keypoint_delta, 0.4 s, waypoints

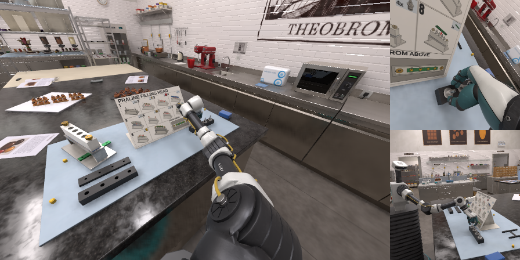R 7 491 767, 0 100 0, 7 0 100, 28, tips 15 25 124, 23 68 125, 7 68 125, -10 40 67, -22 39 60. Base. Head -58 34. Camera 563, 2 58 81, 100 -3 0

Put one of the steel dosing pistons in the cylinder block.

R500512499499499516497499484t500509500i500493500m500490500r500500500l500500500
